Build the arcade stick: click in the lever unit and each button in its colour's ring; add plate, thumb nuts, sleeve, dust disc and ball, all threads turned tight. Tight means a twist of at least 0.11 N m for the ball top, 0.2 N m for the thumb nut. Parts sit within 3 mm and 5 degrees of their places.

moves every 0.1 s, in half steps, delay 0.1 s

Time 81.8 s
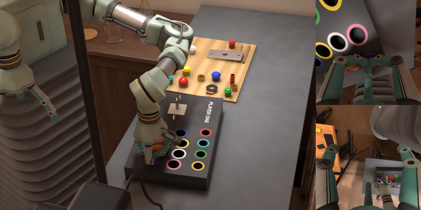C538 R409685486500600500567500574142t500418647i571541647m429541647e367641433 L486738497501600499483499401000t500506629i506496629m494496629e505683565

L500460510t500525504i521488503m479488504
L501444531500496500500
L504438566500490500500e525476549
L510444606500484500500
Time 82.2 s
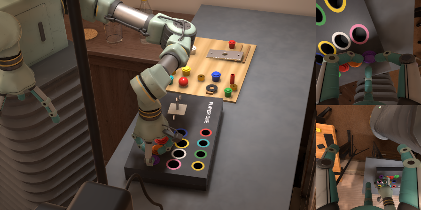C538 R410685485500600501567500574142t500418647i571541647m429541647e367641433 L487734498500600500483500401036t500528633i522488632m478488632e507680566

L516456631500480500500
L520472644500476500500i501499500m499499500
L520484649502476501500
L518492650502476501500
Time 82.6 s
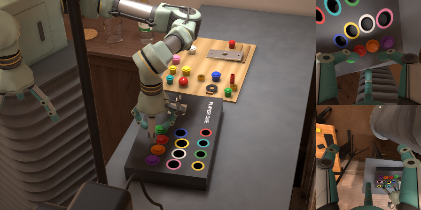C538 R409685486500600500567500574142t500418647i571541647m429541647e367641433 L489727516501600499493499400046t500532633i527485632m473485633e512677582

L518496650502476501500
L518500650500476500500
L518504650500476500500
L518506650500476500500e474500656
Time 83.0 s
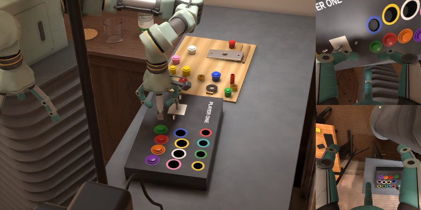C538 R410685486500600500567500574142t500418647i571541647m429541647e367641433 L492726540500600499507499400047t500531633i527484632m473484633e514677606

L518508650503476500500
L518508647503476500500
L518510647503476500500
L518510647500478500500
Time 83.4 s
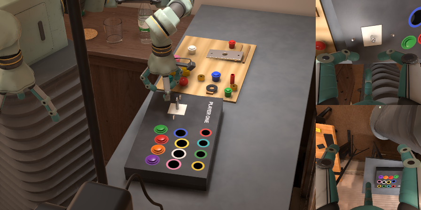C538 R410685486500600500567500574142t500418647i571541647m429541647e367641433 L495728563500600500520500402047t500531633i527484632m473484633e509676632

L518510647500478500500
L518510647500476500500
L518510647500476500500
L518512647500476500500
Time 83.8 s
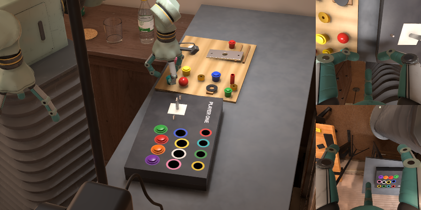C538 R410685486500600500567500574142t500418647i571541647m429541647e367641433 L499730587500600500532500405047t500531633i527484632m473484633e497667657

L518514647500476500500
L516516646501476498500e401414573
L516518646501476498500e405426561
L518522645501478498500e415442548
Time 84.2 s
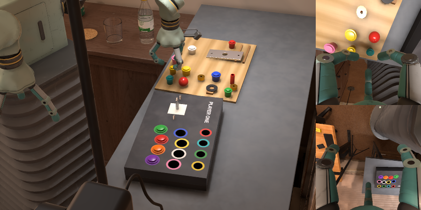C538 R410685486500600500567500574142t500418647i571541647m429541647e367641433 L502732610500600500544500410047t500531633i527484632m473484633e481651674

L517526642500478500500e426452537
L513532621500480500500e445468526
L509536587
L504530551501492498500
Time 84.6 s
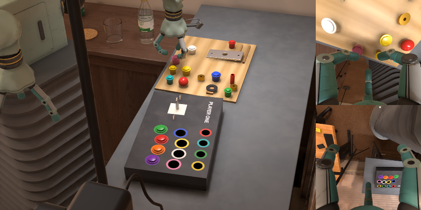C538 R410685486500600500567500574142t500418647i571541647m429541647e367641433 L505736630500600500554500416047t500531633i527484632m473484633e468642681

L503518522
L500508507
hold
hold
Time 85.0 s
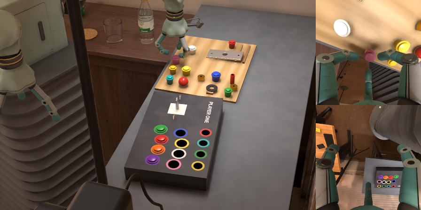C538 R410685486500600500567500574142t500418647i571541647m429541647e367641433 L506741639500600500558500418047t500531633i527484632m473484633e466642681

hold
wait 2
L497496498
L495496496
hold
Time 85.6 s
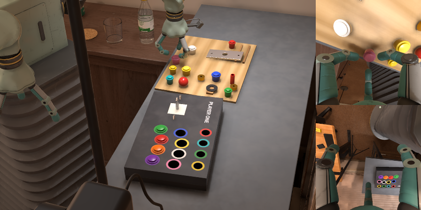C538 R410685486500600500567500574142t500418647i571541647m429541647e367641433 L506741639500600500558500418047t500531633i527484632m473484633e466642681

hold
hold
hold
L497514500t500496500i496503500m505503500
L498528499
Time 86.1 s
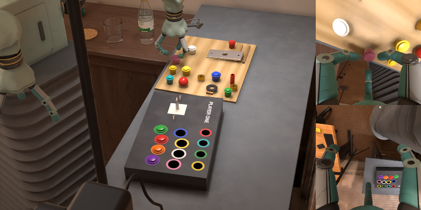C538 R410685486500600500567500574142t500418647i571541647m429541647e367641433 L506741638500600500558500418047t500531633i527484632m473484633e466642681

L497538498
L497536498t500494500i496502500m505503500
L496526499i496502500m505503500
L497516500t500495500i496502500
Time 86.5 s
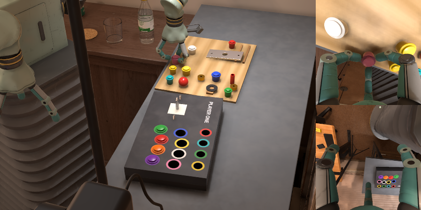C538 R410685486500600500567500574142t500418647i571541647m429541647e367641433 L506747638500600500558500418034t500525633i522487632m479488633e469644680

Lt500497500i496502500m505503500
L497500500t500500499i497502499m503502498
L497484498t500497497i494503496m506503495
L496464492t500495496i492505495m508504494
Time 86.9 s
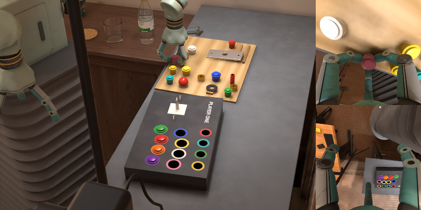C538 R410685486500600500567500574142t500418647i571541647m429541647e367641433 L506749638500600500558500418028t500523633i519489632m483490633e470645680

L496436469i494504496m506504496
L495416441500498500500t500494498i493504497m507504498
L495412408
L493420384m506504497
